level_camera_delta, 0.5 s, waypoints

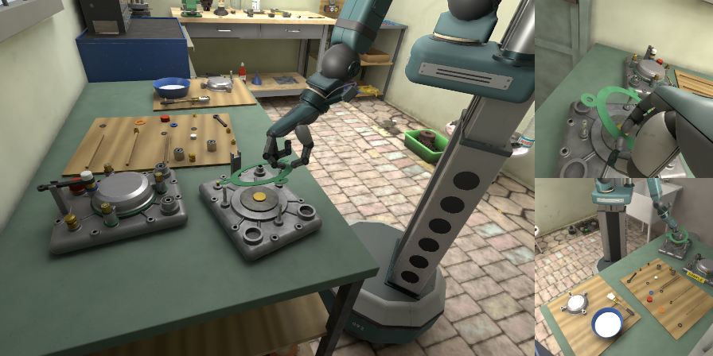R 61 335 488, 9 91 -40, -100 7 -6, 3, tips 18 33 106, 18 58 108, 7 45 63. Base. Camera 1251, 3 59 81, 100 -6 0

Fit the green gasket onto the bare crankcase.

R460470500507494507497t500504497i501493496m500500500 B500500500
